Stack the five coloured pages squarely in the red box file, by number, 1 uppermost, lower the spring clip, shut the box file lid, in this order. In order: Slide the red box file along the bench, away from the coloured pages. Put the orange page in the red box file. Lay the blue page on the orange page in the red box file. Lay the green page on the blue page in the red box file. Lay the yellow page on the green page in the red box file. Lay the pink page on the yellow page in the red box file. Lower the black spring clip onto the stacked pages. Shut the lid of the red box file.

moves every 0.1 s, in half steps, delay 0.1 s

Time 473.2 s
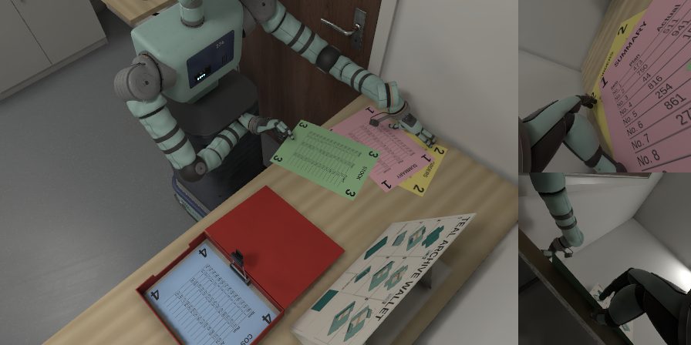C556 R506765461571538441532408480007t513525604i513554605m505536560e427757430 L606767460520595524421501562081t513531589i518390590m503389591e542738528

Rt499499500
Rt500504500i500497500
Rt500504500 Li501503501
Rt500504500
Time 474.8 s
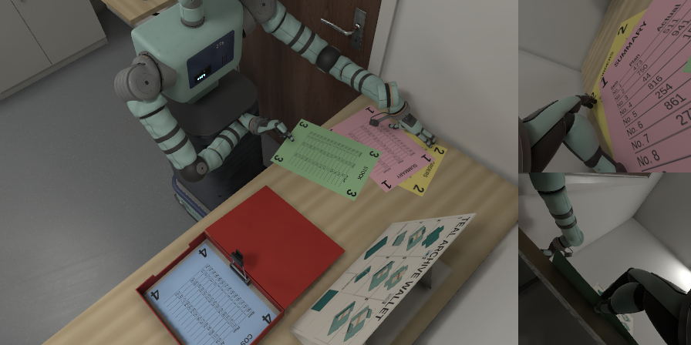C556 R506765461571538441532407480000t512534606i513547606m505536562e428757430 L606767460520595524421501562081t513531589i518390590m503389591e542738528

Rm500500497
hold
Rm500500498
Rm500500498 Li501504502
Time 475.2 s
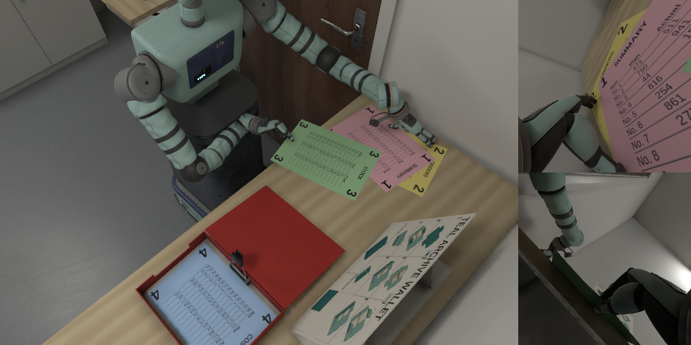C556 R506765461571538441532407480000t513533606i515546606m505536559e428757430 L606767460520595524421501562081t513531589i518390590m503389591e542738528

R496484499502502501500 Lt501500501
R493466497505504504500
R488448491510508508500
R489434485513510510500 Lt501499501
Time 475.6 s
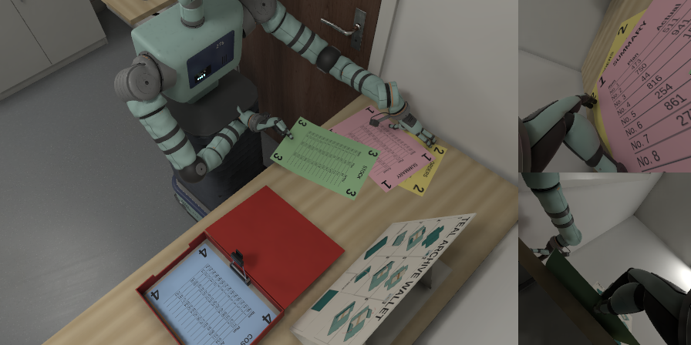C556 R505759460568543440534410474000t513533606i515546606m505536558e427757429 L606767460520595524421501562081t513531589i518391590m503389591e542738527

R490428475513512510500e504494491
R496424462513512510500 Li501502502
R503422448513514510500
R508424435512514509500
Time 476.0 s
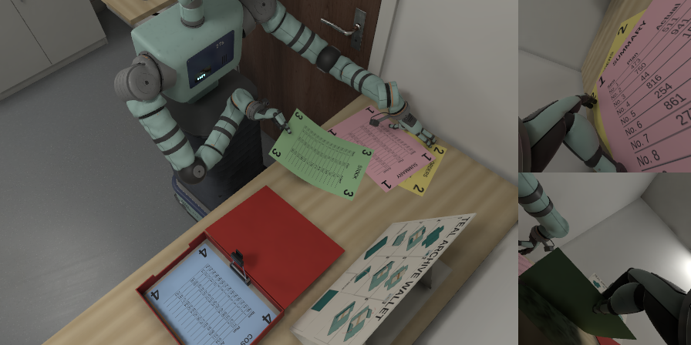C556 R504743451558555440539416461000t513533606i515545606m505536558e428755427 L606767461520595524421501562081t513531589i518390590m503389591e542738527

R510424429512514509500e516482481 Lt501500500
R511426427513514510500e523480485
R511424427513514510500e525480490
R509422428512514507500e530480495
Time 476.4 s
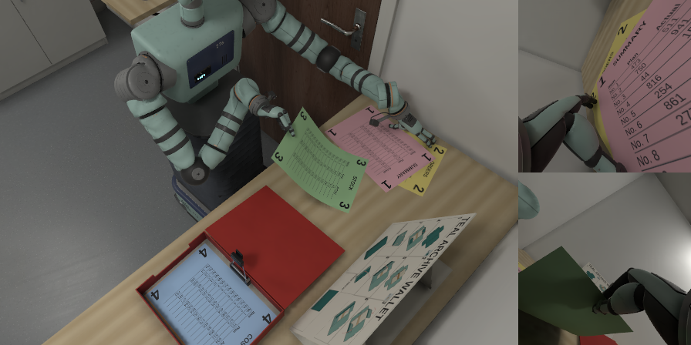C556 R507727435547565441541424449000t513533606i515545606m505536558e433751424 L606767460520595524421501562081t513531589i518390590m503389591e542738528

R507422428512510509500e530476488
R505422427511502511500e530468479
R504420429511496511500e527464474
R502420428511494511500e531460476
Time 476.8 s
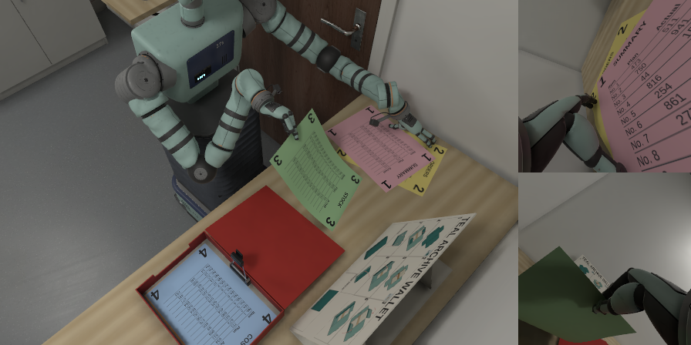C556 R508713421541573445544432442000t513533606i515545606m505536558e438747422 L606767460520595524421501562081t513531589i518390590m503389591e542738528

R500420427511496511500e534456479 Li501502501
R500422429512496509500e536450480
R500424427512496509500 Li501501501
R500426423511496511500e529436469
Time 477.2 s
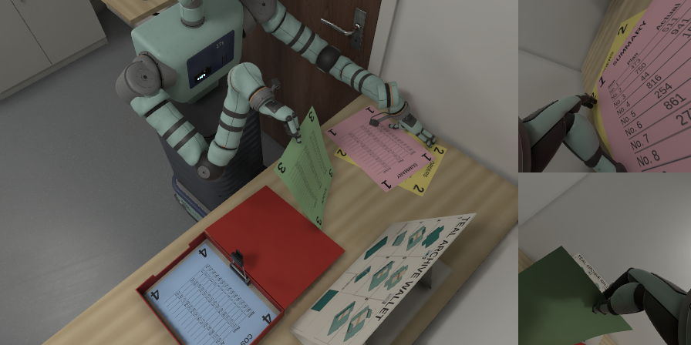C556 R508696405536581454552442438000t513533606i515545606m505536558e446737418 L606767460520595524421501562081t513531589i518390590m503389591e542738528

R501432419509496510500e514430454
R504440413507498509500e499430446
R504450407504500506500
R504460403500502504500
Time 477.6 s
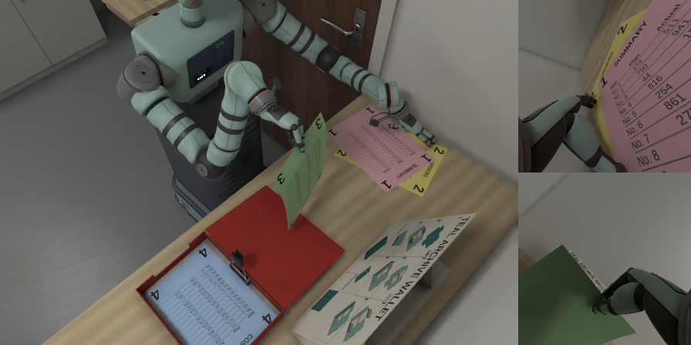C556 R509681384530587462559451435000t513533606i515545606m505536558e449719407 L606767460520595524421501562081t513531589i518390589m503389591e542738528

R501472399499504502500 Li501502502
R499482399499504502500
R488488399499504502500
R477492399499504502500
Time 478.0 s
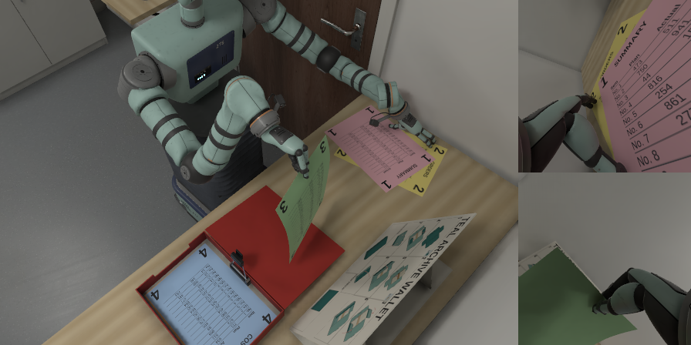C556 R509677365528588462559453434000t513533606i515545606m505536558e444712399 L606767460520595524421501562081t513531589i518389590m503389591e542738528

R465494403499506504500
R455496405499508504500 Li501503502
R447498411499508504500
R441498415500508504500
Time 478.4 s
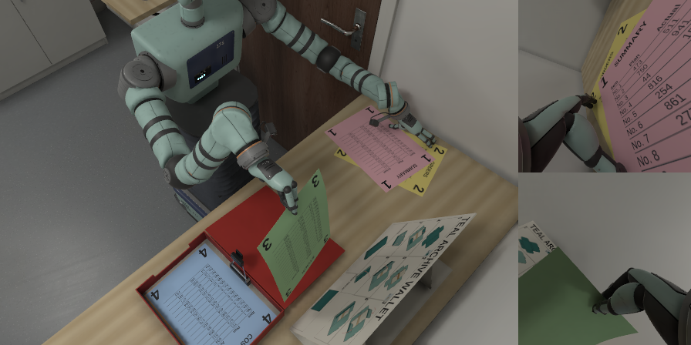C556 R499676341523589461557455431000t513533606i515545606m505536558e433705391 L606767460520595524421501562081t513531589i518390590m503389591e542738528

R437498420500508504500e456478476
R431496424501508503500 Li502503502
R430498426501508503500
R430498426500508504500
